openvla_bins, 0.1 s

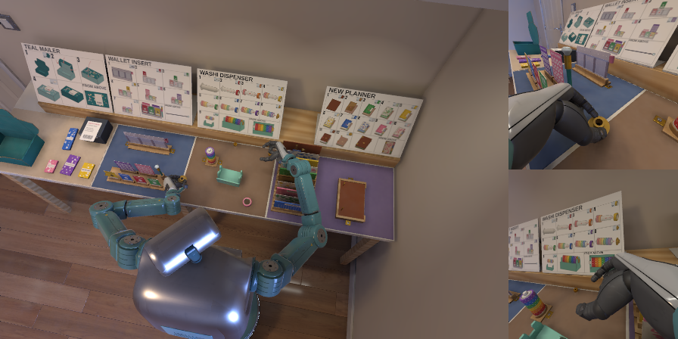R 44 -79 1495, -80 12 58, 18 -88 44, 33, tips 15 13 124, 15 80 125, 7 43 74. L -361 47 1601, 38 -22 90, 84 48 -24, 13, tips 15 -26 124, 16 -64 125, 7 -44 69. Base. Camera 1482, 0 -44 -90

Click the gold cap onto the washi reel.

128 128 128 128 128 128 90 128 128 128 128 128 128 128 128 128 135 117 118 128 132 137 0 128 128 128 128 128 128 128 128 128 128 128 128
